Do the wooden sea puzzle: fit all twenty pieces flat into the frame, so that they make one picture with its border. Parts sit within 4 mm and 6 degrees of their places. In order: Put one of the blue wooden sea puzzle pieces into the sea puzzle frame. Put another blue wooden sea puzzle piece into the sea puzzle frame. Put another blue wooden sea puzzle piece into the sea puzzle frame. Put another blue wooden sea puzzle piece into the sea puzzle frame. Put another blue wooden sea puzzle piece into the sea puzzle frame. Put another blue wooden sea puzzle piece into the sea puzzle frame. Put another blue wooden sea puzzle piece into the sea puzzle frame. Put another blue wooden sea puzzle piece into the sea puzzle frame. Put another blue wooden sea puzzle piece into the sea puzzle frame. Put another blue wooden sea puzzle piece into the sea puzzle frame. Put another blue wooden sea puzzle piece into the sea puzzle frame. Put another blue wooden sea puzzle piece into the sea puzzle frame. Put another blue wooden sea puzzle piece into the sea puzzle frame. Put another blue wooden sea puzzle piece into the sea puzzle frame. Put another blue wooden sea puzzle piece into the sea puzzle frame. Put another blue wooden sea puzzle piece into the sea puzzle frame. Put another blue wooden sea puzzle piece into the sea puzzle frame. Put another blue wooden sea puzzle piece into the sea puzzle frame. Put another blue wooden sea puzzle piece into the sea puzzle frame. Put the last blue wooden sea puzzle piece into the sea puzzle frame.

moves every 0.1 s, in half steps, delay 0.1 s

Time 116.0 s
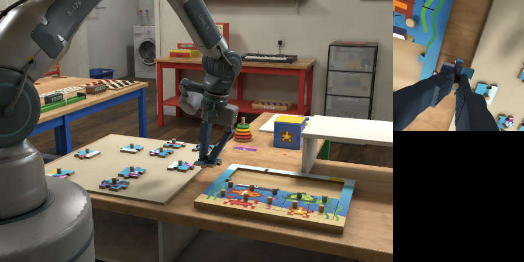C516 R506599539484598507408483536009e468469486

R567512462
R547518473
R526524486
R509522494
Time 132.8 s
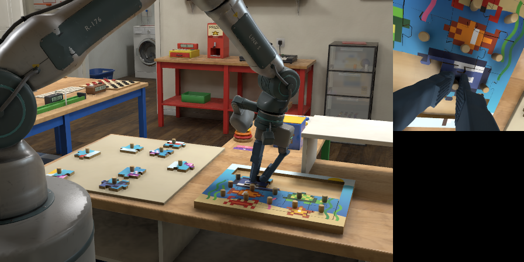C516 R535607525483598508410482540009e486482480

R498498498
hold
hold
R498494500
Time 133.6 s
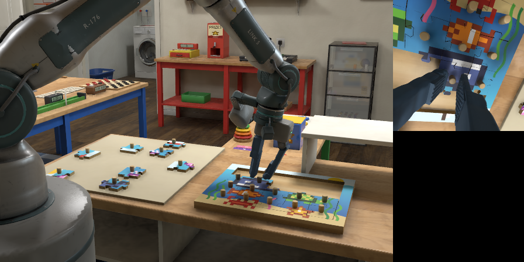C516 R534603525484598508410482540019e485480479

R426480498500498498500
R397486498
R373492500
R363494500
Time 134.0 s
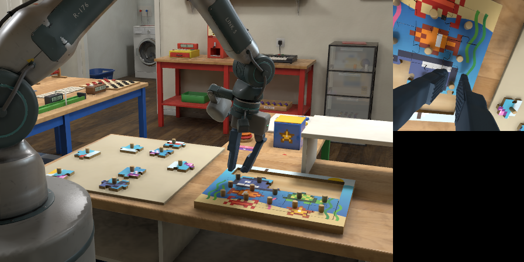C516 R518600525485599508410483540019e476470479

R358496499500500500500
R358496499
R358496499498498500500
R356498499498498500500
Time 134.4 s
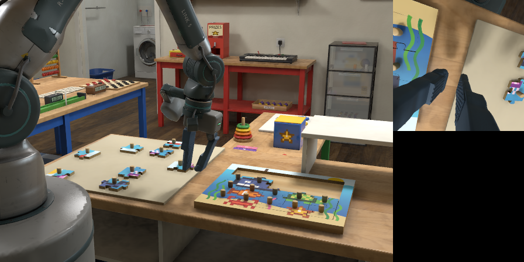C516 R493599526486599508410484540019e462460480

R356498499
R358498499500500500500
R373498500
R389500498500498500500
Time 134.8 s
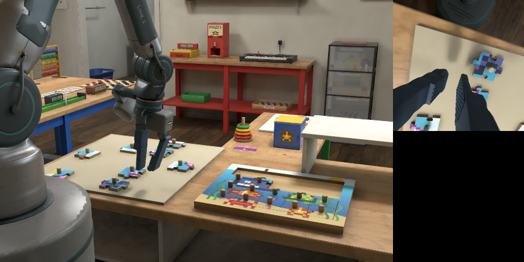C516 R460600526487599506409485539019e447454481

R416506498
R438510499
R466514502
R485514499
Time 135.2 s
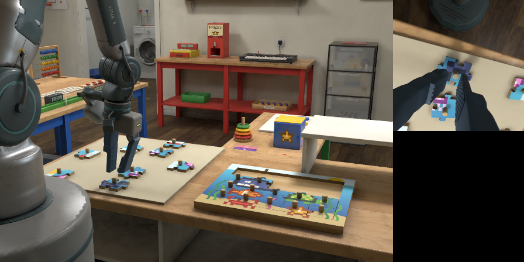C516 R444602526487599506409486539019e437452483

R496508499
hold
hold
hold
hold
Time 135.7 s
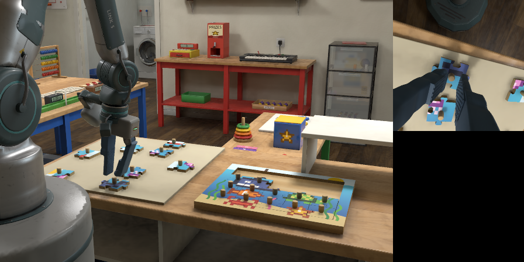C516 R443603526487599506409485539019e437453485

hold
R502500498
hold
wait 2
R500510498
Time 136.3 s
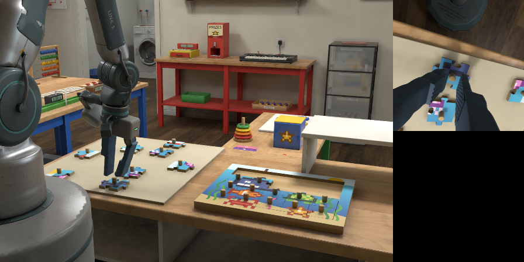C516 R443603526486599506409485538019e437454486

R502522498
R502526498
R502520498
R502512498500500500500
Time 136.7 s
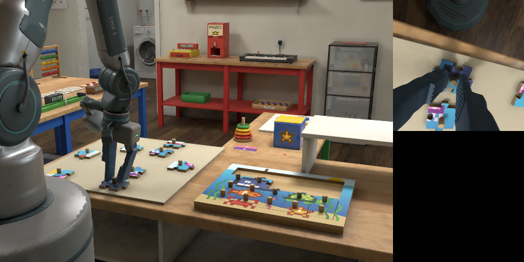C516 R444608526486599506409485539019e439456489

R502506498500500500481
hold
hold
hold
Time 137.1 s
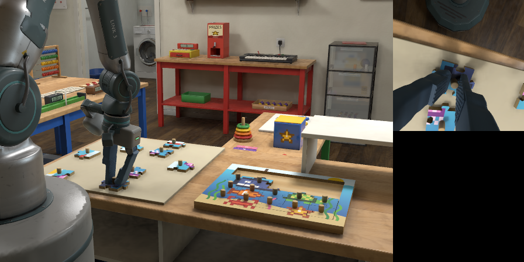C516 R444609526486599506409485538011e440457490

hold
R498500498
hold
R498496498
R498492498
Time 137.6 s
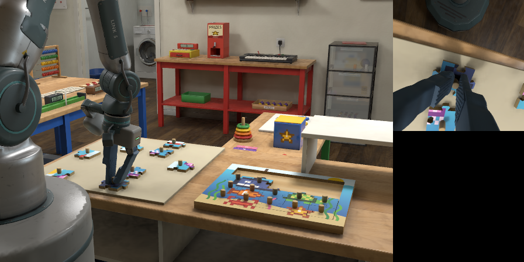C516 R444609526486599506409485539009e440457490

R500478498
R506466499
R522458497
R540460497
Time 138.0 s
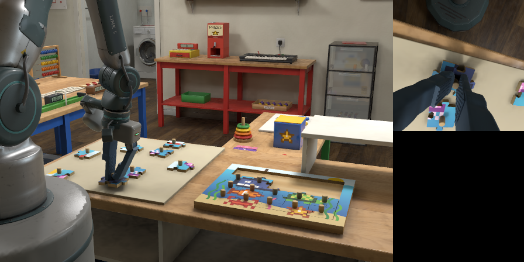C516 R444605526486599506409485538009e439455487

R569468497
R593480495
R617490492500502502500
R631496491
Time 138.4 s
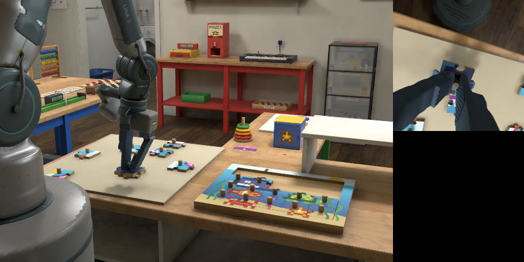C516 R457599526486599506409485538009e443453481

R638498492
R639498491
R638500492
R638500492
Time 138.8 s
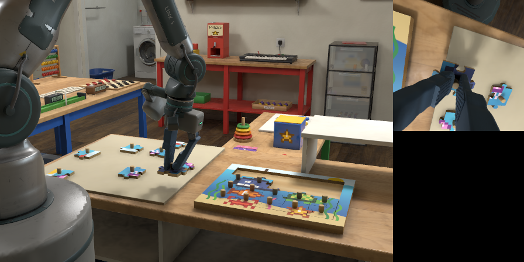C516 R485599524484599507410483539009e458458479

R638500494500500498500
R638498494
R638500494
R636500494502502500500
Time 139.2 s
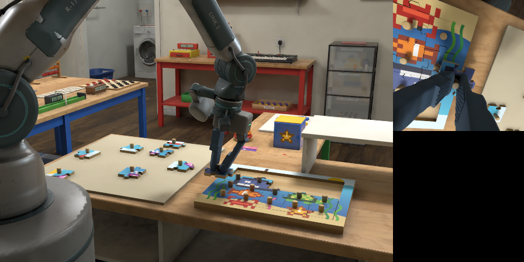C516 R513599522484599507410483539009e472466477

R624502495
R607504494
R579512497
R555520498
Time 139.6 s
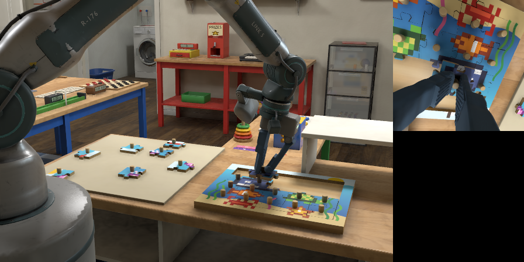C516 R540599520483598508410482540009e486478476

R531524499
R513522501
R502512502
hold
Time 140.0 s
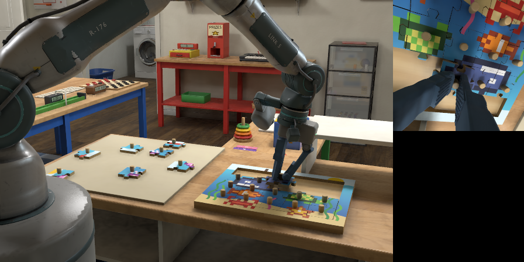C516 R548604520484598508410482540009e491486476

hold
hold
R496498499
hold
R496498499
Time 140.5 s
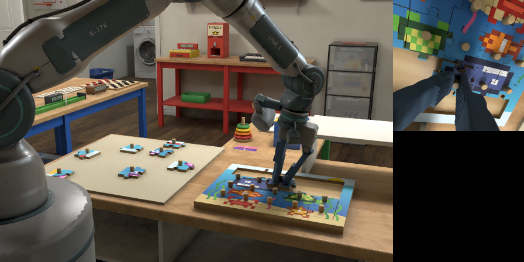C516 R548605520484598508410483540009e491486476

R496500499500498498500
hold
R498502498
R498502498
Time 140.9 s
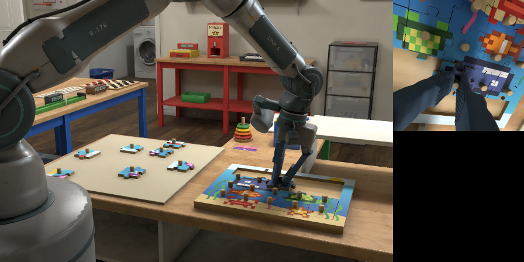C516 R548606520485599507409483539009e491486476

R498504498
hold
hold
hold
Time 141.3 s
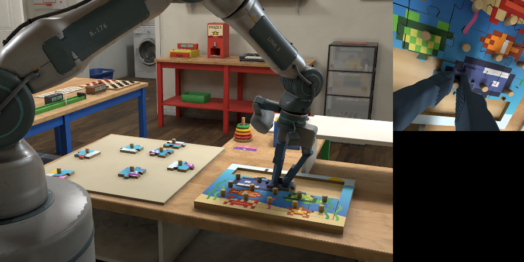C516 R548606520485599508409483539009e491486476

R498500498
R500496498
hold
R500498498
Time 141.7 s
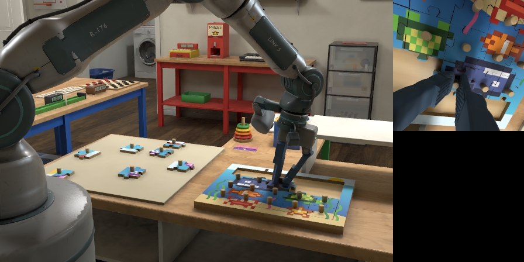C516 R548606520485599507409483539009e492486476

R498500498
hold
R496500501
hold
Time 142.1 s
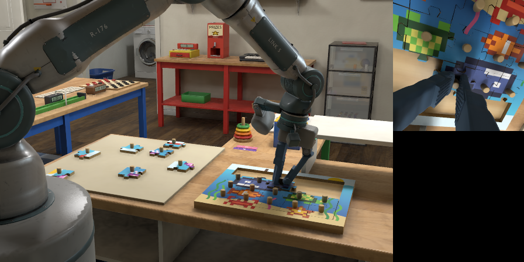C516 R548607520485599507409483539009e492487476

hold
R498496498
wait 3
R496494499
hold
hold
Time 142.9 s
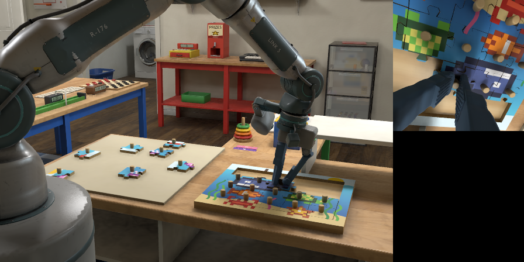C516 R548607520485599507409483539009e492487477

hold
R498502500
R496504501499500496500
R496504501
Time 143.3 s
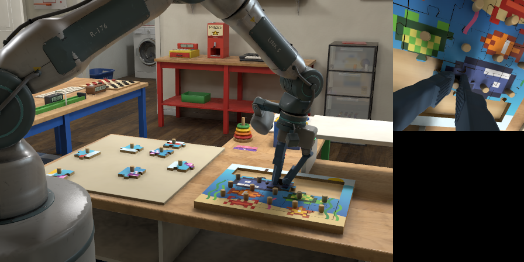C516 R548607520485599507409483539009e492487477

R496500501500500498510
R498500498
hold
hold
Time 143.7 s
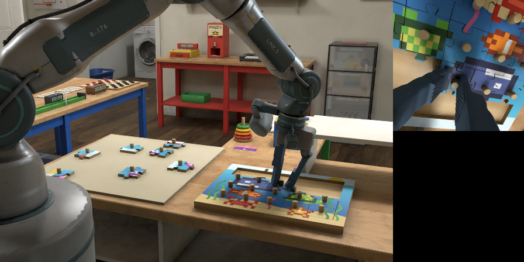C516 R548608520486599507409485539019e491487477

R498494498
R496478499
R494460501500498500500
R486458509500488500500
R474468520500474500500
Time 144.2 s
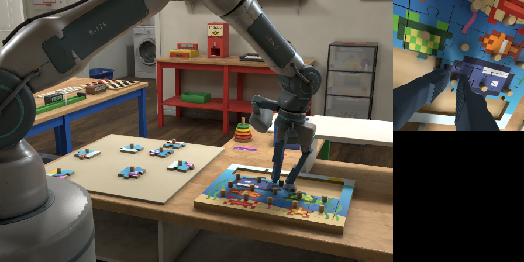C516 R548604520486599507409485539019e490484476

R455480535500454500500
R439488547500438500500
R427494557498426500500
R420494563498418500500
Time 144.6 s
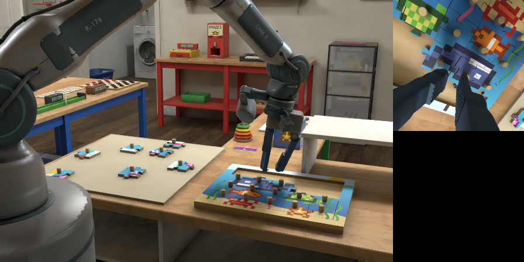C516 R540600527485599503402485510019e485481481

R416496566500414500500
R416496566500414500500
R418498565500414500500
R419498567500414500500
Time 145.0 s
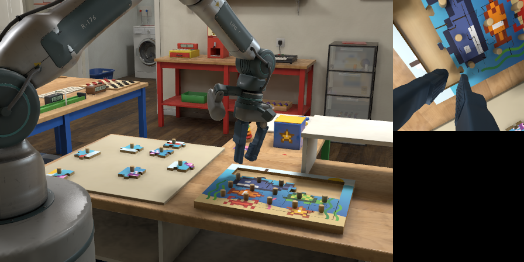C516 R523600540487599493413485453019e476480491

R419498567500414500500
R419496567500414500500
R419496567500414500500
R419498567500414502500
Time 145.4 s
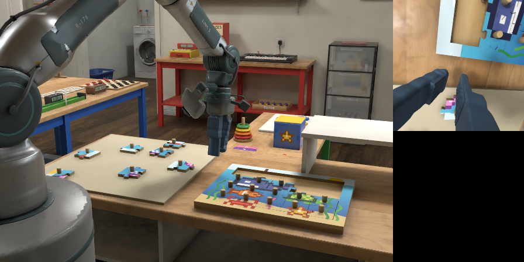C516 R507600555494599487457485411019e466481501

R419498569500414502500
R421498569502414500500
R419496569502414500500
R421496567500414500500
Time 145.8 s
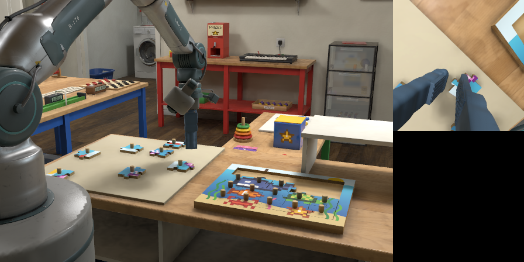C516 R491600569503599486517486402019e454482509

R428498561500422502500
R436502553500432502500
R451506540502448502500
R465510528502464500500
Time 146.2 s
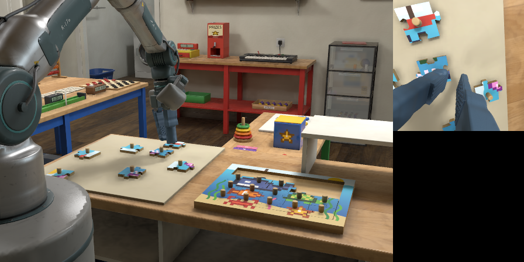C516 R476600583509599489566486427019e444484514

R483512514502480500500
R493510506
R498506500
R500500498
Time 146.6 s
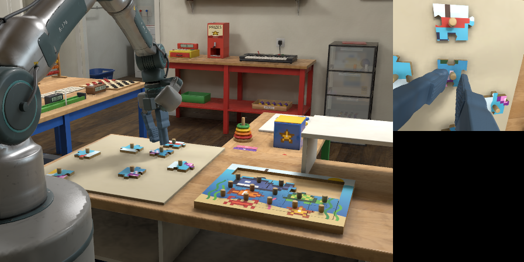C516 R471602587511599491578486440019e441486517

hold
R502496498500498500500
hold
R500498498
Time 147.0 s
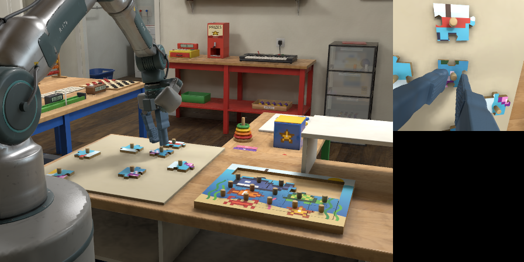C516 R471603587511599492578486440019e441486517

hold
hold
R501498496
R503498495
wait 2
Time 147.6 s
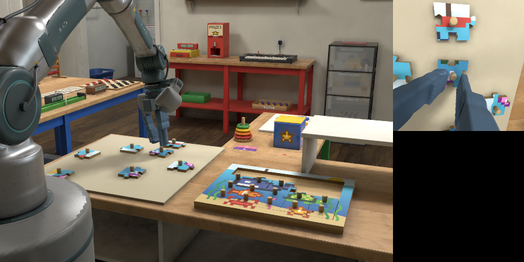C516 R471603587511599491579486440019e441486517

hold
R500510498
R500524500502502502500
R498528500
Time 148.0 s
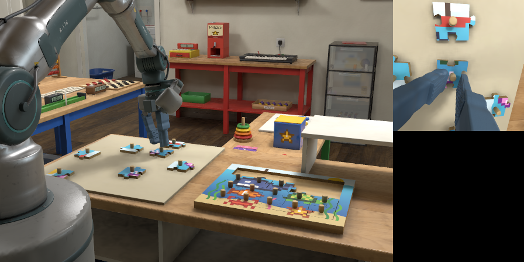C516 R472605587511599492579486440019e442486517

R500518500
R498510498
R500506498500500500481
hold
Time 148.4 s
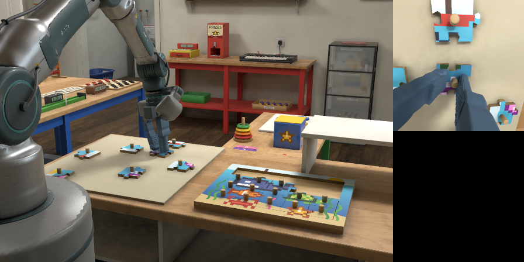C516 R471609587511599492578487439019e442489518

hold
hold
hold
R499496496
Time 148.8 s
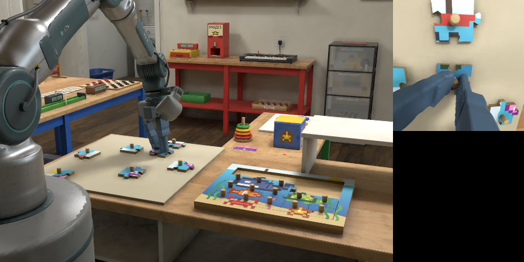C516 R471609587511599492578487439010e442489519

R501490496
R502478498
R505464495500504500500
R511458487500512500500
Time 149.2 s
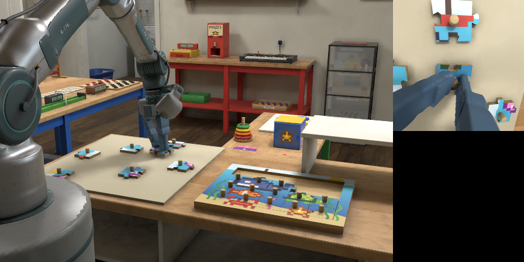C516 R471606587511599492578487439010e442488518

R524460478500524500500
R543468464500540500500
R558478450500556500500
R572488437498570500500
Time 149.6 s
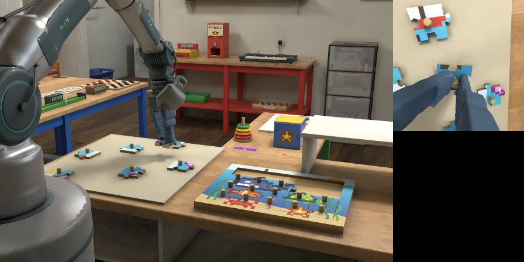C516 R476600583510599491567487427010e444483514

R581494431498580498500
R584498428498584498500
R584498428498584500500
R584496428500584500500
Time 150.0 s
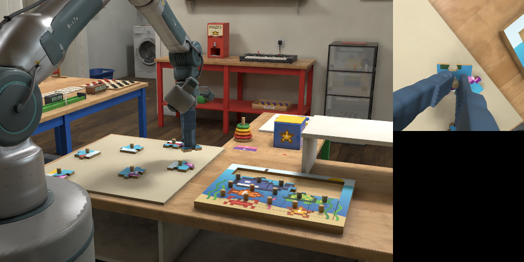C516 R494599568502599486512486402010e454482509

R585496430500584500500
R583496430498584500500
R583498432498584500500
R583498432498584498500
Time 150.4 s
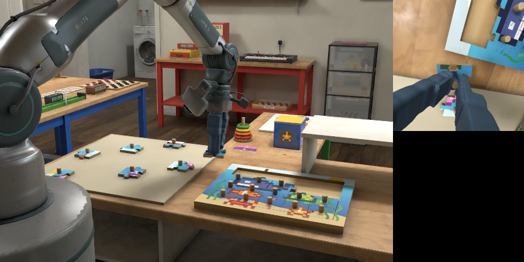C516 R509599556493599487461485409010e466482501

R581498431500584498500
R583498430500584500500
R583498432500584500500
R584498434500584500500
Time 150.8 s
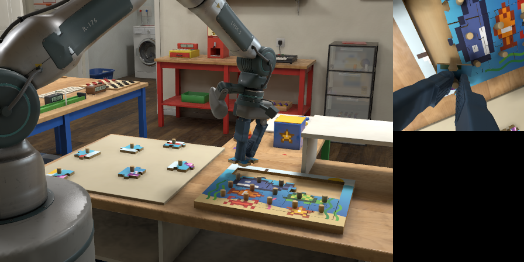C516 R529599540485599493412484455010e478483492

R584498434500582498500
R584496434500582500500
R582498435500582500500
R575500440500576500500
